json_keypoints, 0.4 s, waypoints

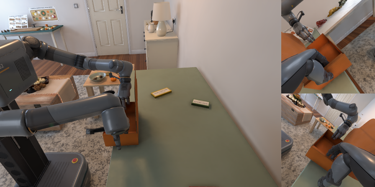R 644 -212 874, -2 5 -100, -7 100 5, 73, tips 17 2 124, 28 91 125, 6 91 125, -13 40 67. L 617 62 834, 0 0 -100, -2 100 0, 5, tips 17 -36 124, 24 -58 124, 6 -57 124, -14 -43 56. Base. Camera 792 -711 1406, -8 84 -53, 100 6 -6
{"right": {"points": [646.2, -218.0, 993.7, 647.7, -258.6, 871.6, 641.0, -166.1, 876.1], "thumb": [17.1, 1.7, 123.7], "index": [27.6, 90.9, 124.7], "middle": [5.6, 91.4, 124.7], "ring": [-13.1, 40.2, 66.5]}, "left": {"points": [616.5, 62.2, 953.7, 616.9, 74.3, 833.7, 617.3, 49.7, 833.8], "thumb": [17.4, -36.2, 123.6], "index": [24.5, -57.9, 124.4], "middle": [5.6, -56.7, 124.1], "ring": [-13.6, -42.9, 56.3]}, "base": [0.0, 0.0, 0.000]}

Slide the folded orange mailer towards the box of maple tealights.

{"right": {"points": [645.6, -218.9, 980.2, 647.4, -259.7, 858.2, 640.7, -167.4, 862.4], "thumb": [17.2, 1.8, 123.8], "index": [28.0, 91.7, 124.8], "middle": [5.6, 91.2, 124.7], "ring": [-13.3, 40.7, 67.1]}, "left": {"points": [615.8, 61.9, 954.2, 616.3, 71.7, 834.2, 616.7, 51.7, 834.2], "thumb": [18.5, -49.0, 119.2], "index": [24.5, -52.7, 121.9], "middle": [5.6, -47.7, 119.7], "ring": [-13.5, -42.9, 56.2]}}
